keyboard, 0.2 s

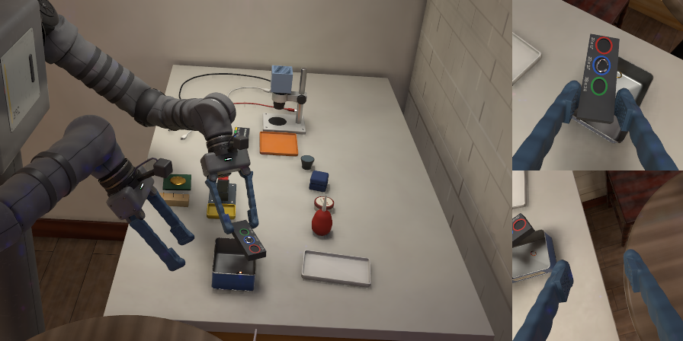R -90 762 955, 60 79 -8, -13 0 -99, 60. L 23 844 1154, 29 71 -64, -93 4 -38, 39. Camera 944, 3 52 85, 100 -7 0

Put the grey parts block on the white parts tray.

R> d1 r1 s2 L> d26 s2 q10 x9
